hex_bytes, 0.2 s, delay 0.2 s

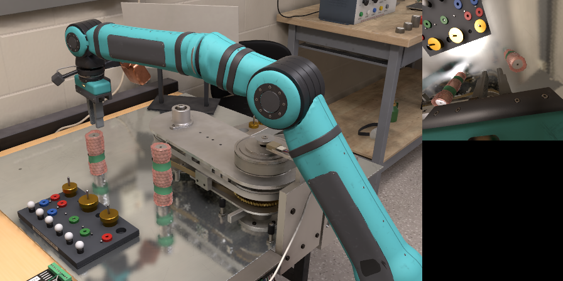R -305 535 1190, 0 100 0, -64 0 77, 20. Base. Camera 730, 0 45 90, 100 0 0

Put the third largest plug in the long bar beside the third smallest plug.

9507C99D6800800800D11800800800
